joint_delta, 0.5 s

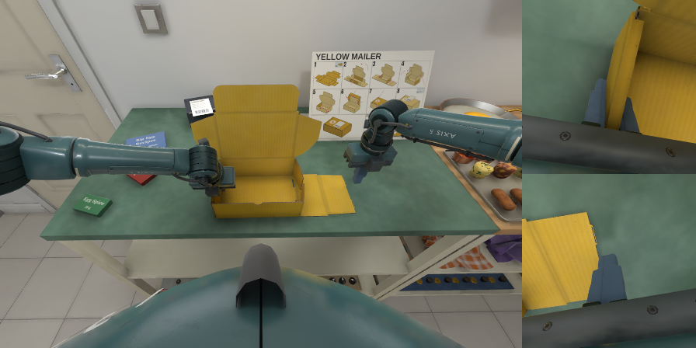R joints 82 46 -100 83 -94 75 -146, 515 -281 51, 1 -1 -100, 6 -100 1, 0. L joints 80 32 -108 100 -129 64 -96, 509 124 19, 42 1 -91, 4 -100 0, 9. Torso joints 457. Base. Head 0 48. Camera 103 0 524, 67 0 -74, 0 -100 0

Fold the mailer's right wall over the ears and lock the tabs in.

R456493487502472455534501 L474488489473463482527491 T498 B500500500 E500499
